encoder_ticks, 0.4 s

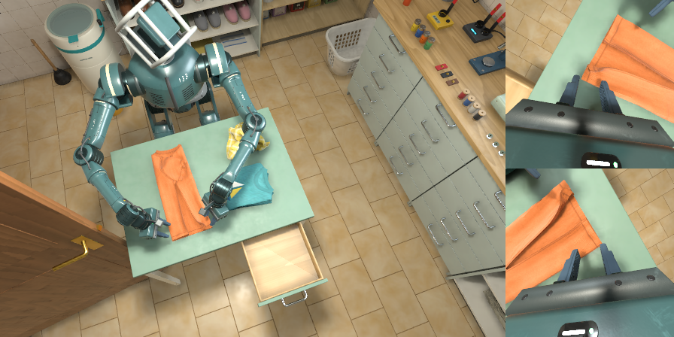R joints 81 29 -77 58 -83 73 -50, 635 -151 876, 16 42 -89, 96 -26 5, 38. L joints 81 15 -78 58 -93 69 -29, 634 28 876, 21 -39 -90, -92 -38 -5, 38. Torso joints 315. Base. Camera 1015 108 2184, -39 10 -92, 26 97 0
2969,2377,1170,2709,1099,2879,1481,38,2970,2223,1164,2706,989,2833,1721,38,315,0,0,2048

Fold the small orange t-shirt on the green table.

2959,2360,1175,2674,1103,2859,1529,38,2956,2220,1170,2698,986,2805,1792,41,316,0,0,2048
